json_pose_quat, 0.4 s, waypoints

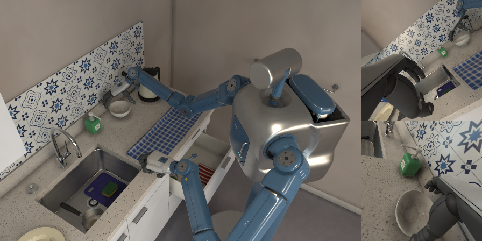R 668 -820 1016, -1 1 -100, 100 0 -1, 136, tips 21 -33 164, 29 166 165, 6 167 166, -18 168 161, -40 162 135. L 570 -119 1151, 29 -29 -91, -64 64 -41, 77, tips 22 -17 177, 34 -116 178, 9 -115 178, -14 -57 94, -31 -56 84. Camera 726 868 2432, -21 -70 -68, -97 25 5
{"right": {"position": [0.668, -0.820, 1.016], "rotation": [0.007, -0.707, -0.707, -0.001], "gripper": 0.136, "thumb": [0.021, -0.033, 0.164], "index": [0.029, 0.166, 0.165], "middle": [0.006, 0.167, 0.166], "ring": [-0.018, 0.168, 0.161], "little": [-0.040, 0.162, 0.135]}, "left": {"position": [0.570, -0.119, 1.151], "rotation": [0.082, -0.375, 0.903, -0.195], "gripper": 0.077, "thumb": [0.022, -0.017, 0.177], "index": [0.034, -0.116, 0.178], "middle": [0.009, -0.115, 0.178], "ring": [-0.014, -0.057, 0.094], "little": [-0.031, -0.056, 0.084]}}

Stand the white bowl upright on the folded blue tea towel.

{"right": {"position": [0.666, -0.819, 0.973], "rotation": [0.000, -0.707, -0.707, 0.000], "thumb": [0.021, -0.036, 0.162], "index": [0.030, 0.164, 0.166], "middle": [0.006, 0.165, 0.168], "ring": [-0.018, 0.166, 0.163]}, "left": {"position": [0.568, -0.117, 1.152], "thumb": [0.021, -0.017, 0.177], "middle": [0.009, -0.116, 0.178], "ring": [-0.014, -0.057, 0.093], "little": [-0.030, -0.056, 0.084]}}
